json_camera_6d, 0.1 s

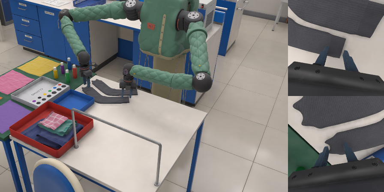R -414 -85 2260, 2 86 50, 63 38 -68, 44. L -119 0 2154, -13 83 55, 99 5 16, 44. Base. Camera 1242, 4 -83 -56
{"right": {"position": [-0.414, -0.085, 2.260], "rotation": [0.779, -0.325, 0.537, 0.627, 0.382, -0.679], "gripper": 0.044}, "left": {"position": [-0.119, 0.000, 2.154], "rotation": [-0.103, -0.562, 0.821, 0.986, 0.048, 0.157], "gripper": 0.044}, "base": [0.000, 0.000, 0.000]}

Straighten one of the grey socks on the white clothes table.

{"right": {"position": [-0.415, -0.083, 2.261], "rotation": [0.779, -0.325, 0.537, 0.627, 0.382, -0.679], "gripper": 0.044}, "left": {"position": [-0.120, 0.001, 2.155], "rotation": [-0.103, -0.562, 0.821, 0.987, 0.048, 0.157], "gripper": 0.044}, "base": [0.000, 0.000, 0.000]}
